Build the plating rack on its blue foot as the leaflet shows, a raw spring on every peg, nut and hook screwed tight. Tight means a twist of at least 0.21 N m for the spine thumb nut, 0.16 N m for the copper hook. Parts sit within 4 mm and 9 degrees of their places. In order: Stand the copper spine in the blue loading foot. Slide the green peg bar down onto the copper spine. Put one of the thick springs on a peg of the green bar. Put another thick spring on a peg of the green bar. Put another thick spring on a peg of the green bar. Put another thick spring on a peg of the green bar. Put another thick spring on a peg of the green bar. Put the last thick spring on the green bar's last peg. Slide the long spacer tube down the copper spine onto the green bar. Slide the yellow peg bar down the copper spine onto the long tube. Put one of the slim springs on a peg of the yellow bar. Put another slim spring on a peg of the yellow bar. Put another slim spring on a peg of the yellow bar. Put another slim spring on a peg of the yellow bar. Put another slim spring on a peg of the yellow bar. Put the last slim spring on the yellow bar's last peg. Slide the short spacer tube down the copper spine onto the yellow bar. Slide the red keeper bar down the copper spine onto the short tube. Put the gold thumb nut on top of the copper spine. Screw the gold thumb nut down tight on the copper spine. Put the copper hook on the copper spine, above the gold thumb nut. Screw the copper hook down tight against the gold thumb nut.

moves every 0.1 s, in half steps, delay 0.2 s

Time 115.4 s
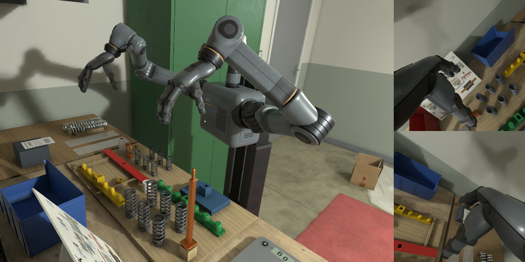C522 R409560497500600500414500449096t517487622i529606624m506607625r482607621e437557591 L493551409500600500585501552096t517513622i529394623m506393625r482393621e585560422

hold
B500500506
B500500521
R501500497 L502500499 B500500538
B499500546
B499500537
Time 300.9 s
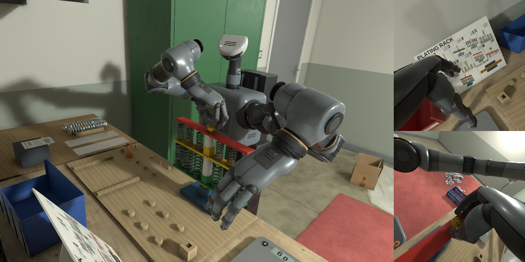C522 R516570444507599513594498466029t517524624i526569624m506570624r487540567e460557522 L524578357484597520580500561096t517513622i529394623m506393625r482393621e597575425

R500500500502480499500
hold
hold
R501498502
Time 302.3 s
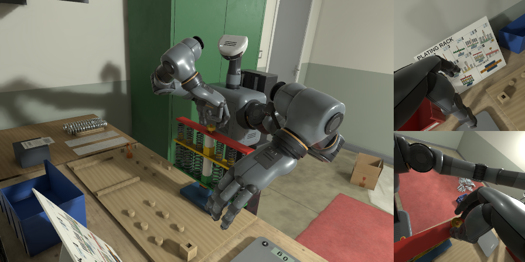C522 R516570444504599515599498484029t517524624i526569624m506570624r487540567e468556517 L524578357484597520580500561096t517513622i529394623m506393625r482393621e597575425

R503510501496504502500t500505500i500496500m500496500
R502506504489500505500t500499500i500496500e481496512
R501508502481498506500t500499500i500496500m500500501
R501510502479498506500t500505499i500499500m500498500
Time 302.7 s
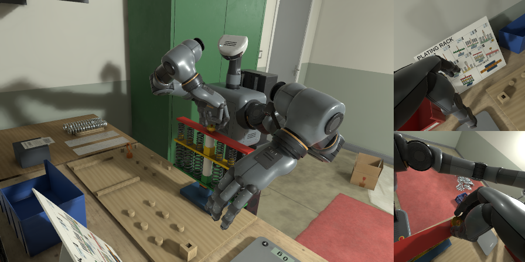C522 R516571444504599514598499482023t517527624i525566624m506567624r487540567e466557517 L524578357484597520580500561096t517513622i529394623m506393625r482393621e597575425

R501508502485520506500t501516496i500497499m500495498r500500498
R500502500493558503500t502523493i500494497m500491496r500500497
R499502498498586501500t503522493i499492497
R499502498499598498500t503523493i499491497m500489496r500500497
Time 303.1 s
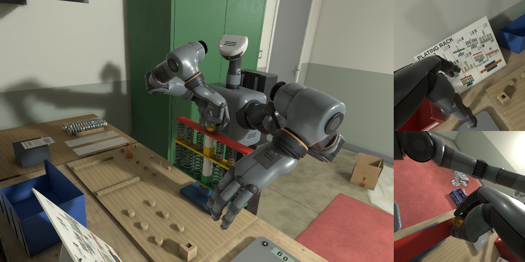C522 R516572444499600500597501477023t516526624i525565625m506567625r487540566e459557522 L524578357484597520580500561096t517513622i529394623m506393625r482393621e597575425

R502500499499602498500t503522493r500500497e477442555
R502500499500602500500
R500502500498602501500r500500497
R499500498497602499500
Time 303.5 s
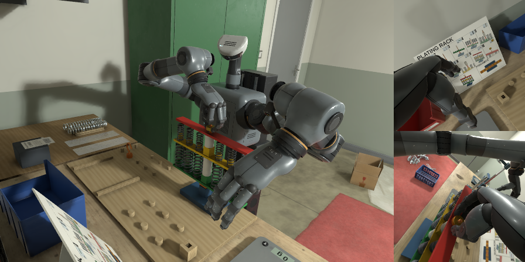C522 R516572444499600500558500419021t516528623i525565624m506567625r487540562e451549533 L524578357484597520580500561096t517513622i529394623m506393625r482393621e597575425

R499500498499602498500
R499500498500602500500t504521493m500488495r500501497e569440485
R499500498500604500500
R499500498500604500500
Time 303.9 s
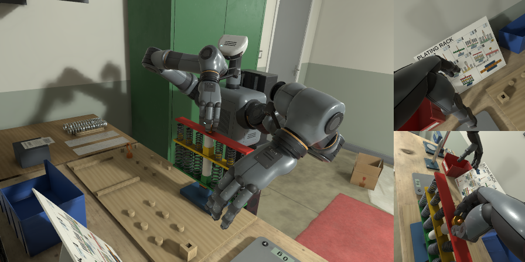C522 R516572444500600500486500401021t516528623i525565624m506567625r487540560e458535537 L524578357484597520580500561096t517513622i529394623m506393625r482393621e597575425

R500500500500580500500e573472472
R501500502501538502500r500502499
hold
R496500502500500500500
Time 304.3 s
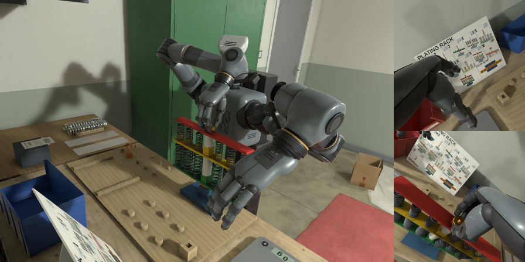C522 R516572443500600499425499434021t516528623i525565624m506567624r487541557e474526531 L524578357484597520580500561096t517513622i529394623m506393625r482393621e597575425

hold
hold
R500492500500486500500t503517495i499492498m500491497
R501486502500466500500t501507499i500497500m500496499
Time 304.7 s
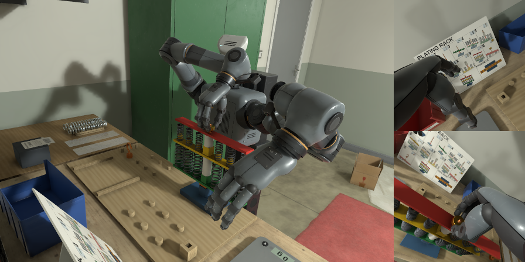C522 R515573443499600499422499437021t517528623i525565624m506567624r486543556e476526531 L524578357484597520580500561096t517513622i529394623m506393625r482393621e597575425

R498486501500436500500t499500500i500501500m500501500
R499488503499410498500t499499500
R500496504499400498500t499498500i500502500m500502500e421544528
R499500503500396500500t500497500i500503500m500503500
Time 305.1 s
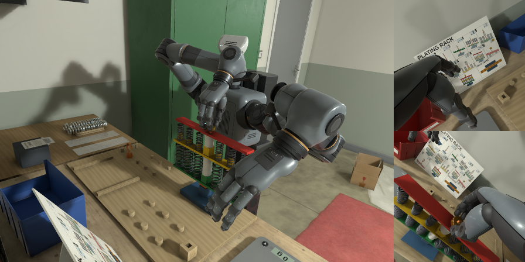C522 R516571443499600500442499419022t518528624i525565625m506567625r486543556e469528533 L524578357484597520580500561096t517513622i529394623m506393625r482393621e597575425

R500502500500396500500i500502500m500502500
R502502499501396497500t500498500r500499502
R503502501501394497500i500501500r500498506
R501500502499394498500i500502500r500497506
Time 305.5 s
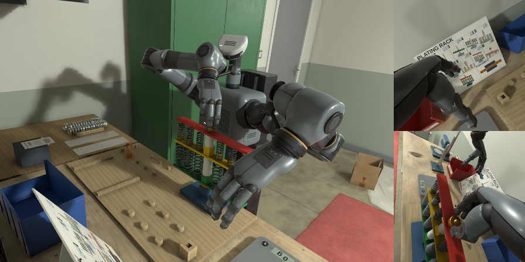C522 R516570444499600500514500401027t517525623i525568624m506570625r486543556e454539537 L524578357484597520580500561096t517513622i529394623m506393625r482393621e597575425

R501500502500396500500t500499500r500498507
R503500501502396499500r500499505e543536441
R503500501502396499500
R503500501502402499500r500500502e577500440
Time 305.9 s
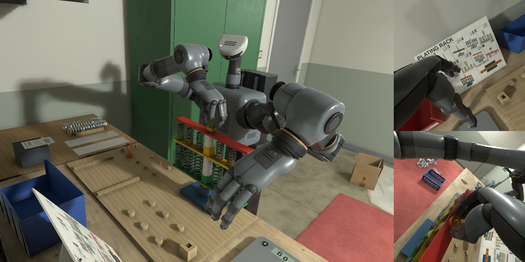C522 R515570444499600499580500441029t517524623i526569624m506570625r487540563e453554529 L524578357484597520580500561096t517513622i529394623m506393625r482393621e597575425

R503502503502438499500
R503500503502478499500
hold
hold
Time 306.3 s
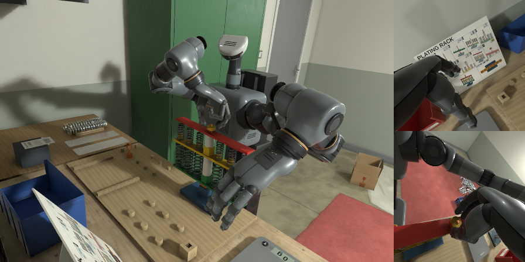C522 R516571444500600500600500502029t517524623i526570624m506570625r487540566e465555518 L524578357484597520580500561096t517513622i529394623m506393625r482393621e597575425

hold
hold
R504508498500502500500t500505500i500496500m500495500
R506514498500504500500
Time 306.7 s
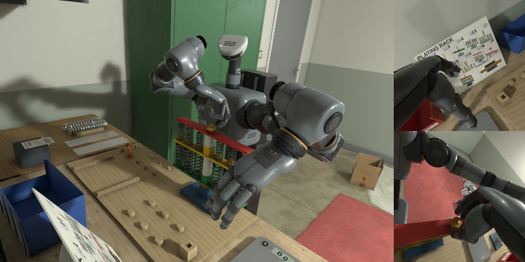C522 R515570445500600500600500503029t517524623i526570624m506570625r487540567e466555518 L524578357484597520580500561096t517513622i529394623m506393625r482393621e597575425

R502510499t500499500m500495500
R502504499498506501500t500498500i500496500m500499500
R502502499498538501500t501506499i500499500m500498499e462494528
R500502500500572500500t501516497i500496499m500494498r500500498
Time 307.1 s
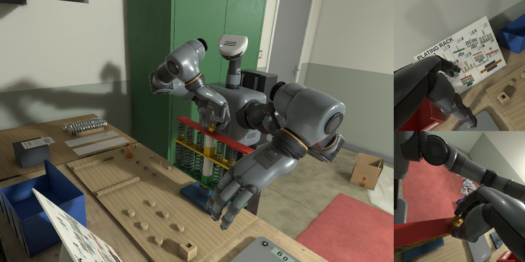C522 R516572444500600501600500501025t517525624i525567624m506566625r487540567e466556518 L524578357484597520580500561096t517513622i529394623m506393625r482393621e597575425

R498500501500588500500t503524493i499493497m500491496r500500497
R501500502500594500500t503523493i499490497m500491496
R502500499500594500500i499488497m500489496r500500497e468450560
R502500499499594498500r500500497
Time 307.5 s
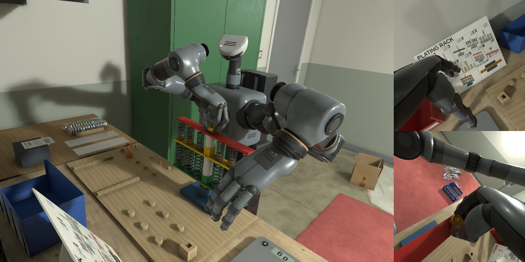C522 R516573444499600500590501457022t516527623i525567624m506565624r487540565e456554526 L524578357484597520580500561096t517513622i529394623m506393625r482393621e597575425

R502500499497594499500
R502500499498594501500m500491496r500500497
R502500499500594500500e543430515
R499500498500594500500
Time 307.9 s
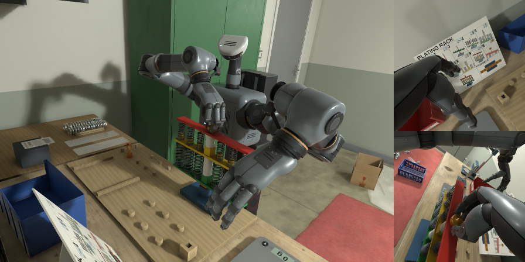C522 R516573444500600500540500408021t516528623i525566625m506563624r487540561e452542537 L524578357484597520580500561096t517513622i529394623m506393625r482393621e597575425

R499498498501594502500t504522493r500501498
R499498498501594502500
R499500498499594503500e584458472
R500498500499588503500m500491497r500501499
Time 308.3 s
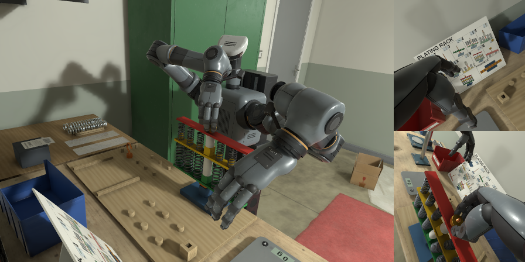C522 R516573444500600500471501404021t516528623i525566625m506563624r487540559e463528538 L524578357484597520580500561096t517513622i529394623m506393625r482393621e597575425

R503498501501556502500
hold
Rt504521493i499488496r500501499
R498498501500500500500t504515496i499491497m500494497
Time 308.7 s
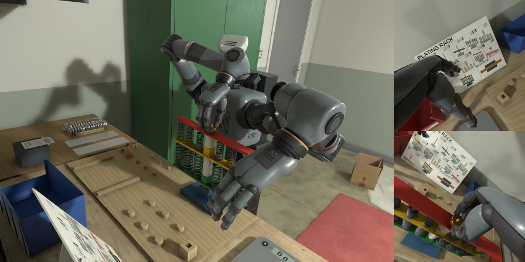C522 R516573443500600500423500437021t516528623i525566625m506564624r487542557e478522533 L524578357484597520580500561096t517513622i529394623m506393625r482393621e597575425

hold
Rm500494498
R502496499500494500500t501509498i499494499m500496499
R500488500500482500500t500502500i500499500m500499500
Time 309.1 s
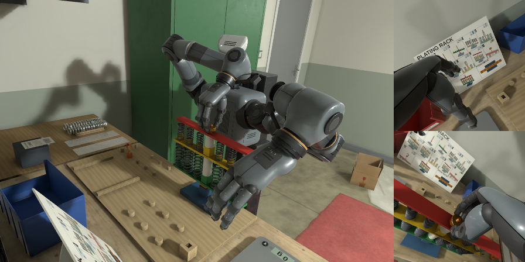C522 R516573443500600500422500438021t517527623i525567624m506564624r486543557e478522532 L524578357484597520580500561096t517513622i529394623m506393625r482393621e597575425

R499484503500460500500t499499500i500501500m500501500
R501488502500428500500t499499500i500501500m500501500e437514530
R502498504500404500500t500498500i500502500m500502500e420532532
R499502503500396500500t500497500i500503500m500505500r500499503
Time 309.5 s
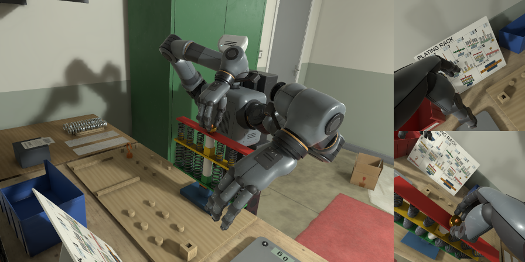C522 R516571443499600500433500426023t517526624i525567625m506564625r486543556e474523534 L524578357484597520580500561096t517513622i529394623m506393625r482393621e597575425

R498502501501396497500i500501500r500499504
R498502501501396497500i500501500r500498506e440566501
R499502503500398500500r500499505
R501500502500398500500r500499505
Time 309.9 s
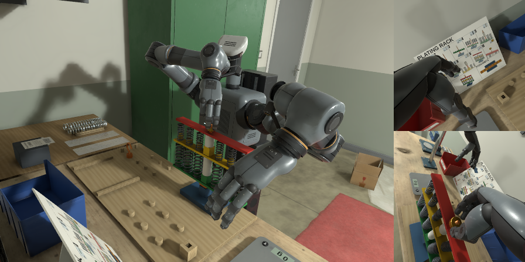C522 R516571444499600500502500400029t517524624i526570625m506568624r487542559e458533539 L524577357484597520580500561096t517513622i529394623m506393625r482393621e597575425

R501500502501396497500r500500504
R500502500501394497500
R498502501502394499500e545542434
R500500500503396501500
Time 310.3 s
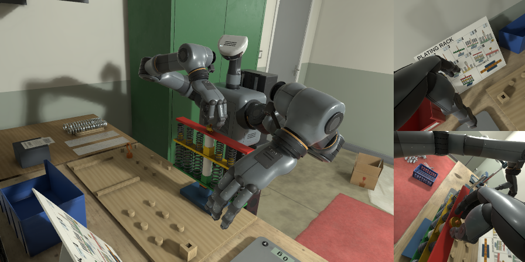C522 R516570444499600500571501430030t516524624i526570625m506570624r487540565e452548533 L524578357484597520580500561096t517513622i529394623m506393625r482393621e597575425

R503500501502412499500
R505502502502452499500
R502502504
hold
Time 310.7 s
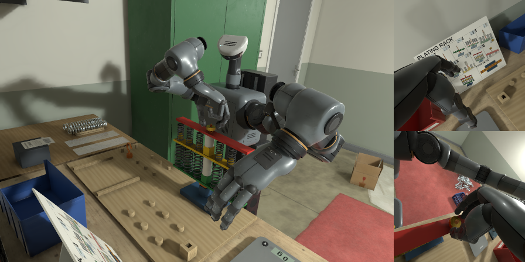C522 R515570444500600499600500497030t516524624i526570625m506570624r487541566e464555519 L524578357484597520580500561096t517513622i529394623m506393625r482393621e597575425

hold
hold
R506506498500502500500t500502500i500498500m500499500
R507512497500504500500t500505500i500495500m500495500
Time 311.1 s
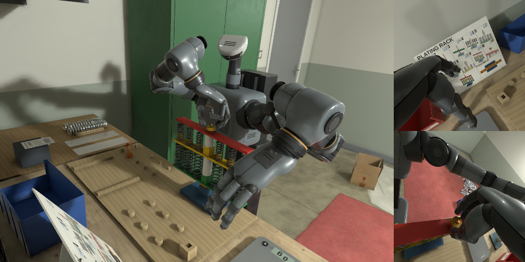C522 R515571444500600500600500503030t516524624i526570625m506570624r487541566e466555518 L524578357484597520580500561096t517513622i529394623m506393625r482393621e597575425

R504510500t500502500
R501504502500506500500t500499500i499495500m500495500
R500500500500538500500t501502500i500499500m500499500e466494527
R499500498500572500500t501511498i500497499m500497499r500500499
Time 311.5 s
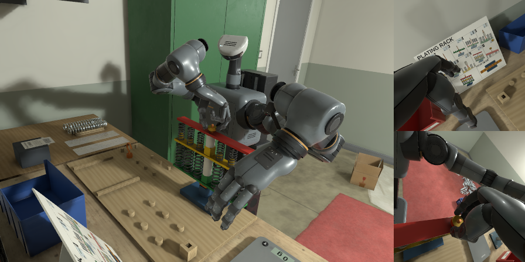C522 R516572444500600500600500501025t516526624i525567625m506566625r487541566e465556518 L524578357484597520580500561096t517513622i529394623m506393625r482393621e597575425

R498500501500590500500t502521495i500494498m500494497r500500497
R499500503500594500500t503524493i499490497m500490496e451464561
R501500502499594498500t503522493r500500497
R502500499497594499500t503522493i499488497m500489496r500500497
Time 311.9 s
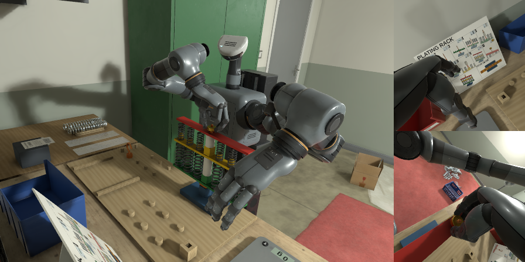C522 R516572444499600500590501457022t516527624i525566625m506565625r487541565e456553526 L524578357484597520580500561096t517513622i529394623m506393625r482393621e597575425

R503500497498594501500e510430541
R501500497500592500500r500500497
R500500500500592500500
R500500500500594500500r500501497e555434503
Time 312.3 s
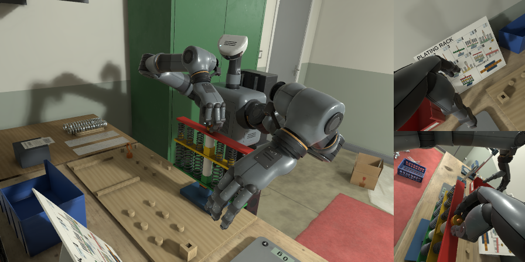C522 R516573444499600500540501408021t516528623i525565625m506565624r487541561e453541537 L524578357484597520580500561096t517513622i529394623m506393625r482393621e597575425

R500500500498594501500
R500500500499594503500
R502500499501594502500r500501498e586462472
R499498498501588502500
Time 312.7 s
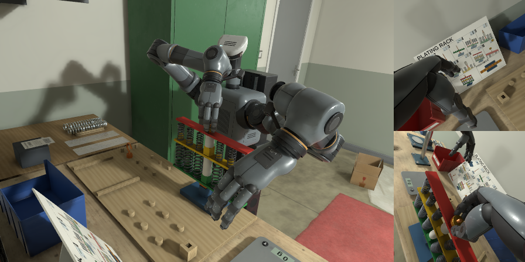C522 R516573444500600500471500404021t516528623i525565625m506565624r487541558e463527539 L524578357484597520580500561096t517513622i529394623m506393625r482393621e597575425

R500498500501556502500
hold
hold
R499500503500500500500
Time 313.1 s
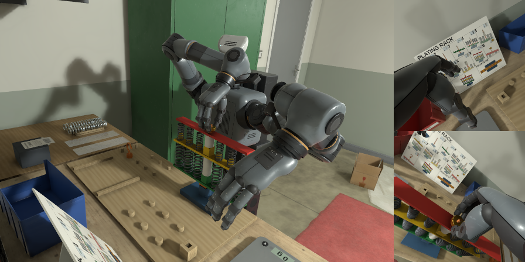C522 R516573443500600500423500437021t516528623i525565625m506565624r486542556e479522533 L524578357484597520580500561096t517513622i529394623m506393625r482393621e597575425

hold
hold
hold
hold
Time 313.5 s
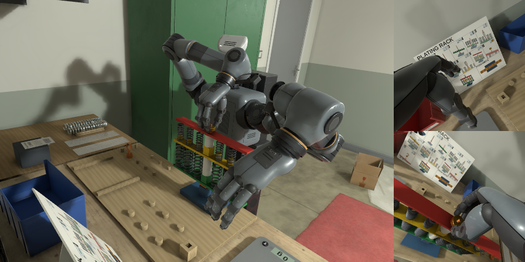C522 R516573443500600500422500438021t516528623i525565625m506565624r486542556e479522533 L524578357484597520580500561096t517513622i529394623m506393625r482393621e597575425

R498492501500486500500t503519494i499490497m500491496
R498484501500466500500t501508498i500496499m500496499
R500486500500436500500t499500500i500501500m500501500e444510527
R501488502499410498500t499499500e422524532
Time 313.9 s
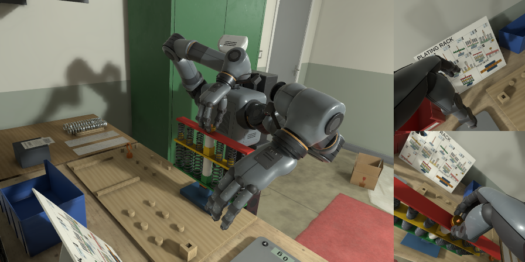C522 R516573443499600500425500434021t516528624i525565625m506565624r486542556e478522533 L524578357484597520580500561096t517513622i529394623m506393625r482393621e597575425

R500494506499400498500t499498500i500501500m500502500e416542528
R498500505500398500500t500497500i500503500m500503500
R498502501502396499500t500496500i500504500m500504500r500499504
R499502498502396499500t501498500r500498506
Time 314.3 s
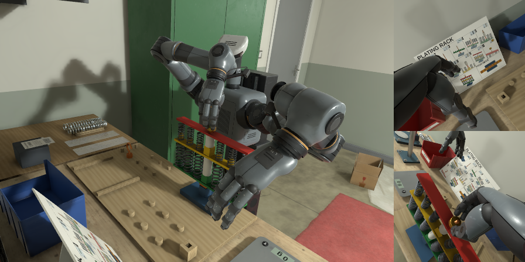C522 R516570444499600500475500403023t516527624i525566625m506566625r486542556e463527539 L524577357484597520580500561096t517513622i529394623m506393625r482393621e597575425

R500502500501396497500r500498508
R501502502501394497500e490570459
R501502502501396497500r500500504
R501500502502396499500
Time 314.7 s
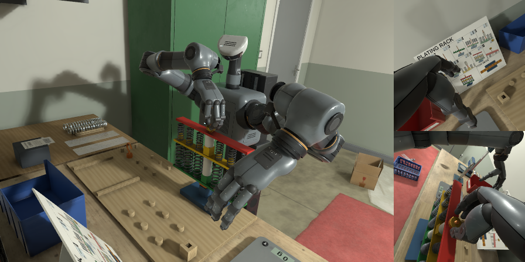C522 R516570444498600500552501414030t516524624i526570625m506570625r487540562e452543536 L524578357484597520580500561096t517513622i529394623m506393625r482393621e597575425

R501502502502396499500
R503502501502402499500r500500501
R503502501504438498500
hold
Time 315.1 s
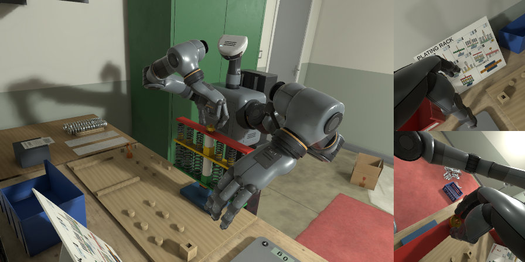C522 R515570444499600499597501476030t517524624i526570625m506570625r487540566e459554523 L524578357484597520580500561096t517513622i529394623m506393625r482393621e597575425

hold
R500500504500500500500
hold
hold
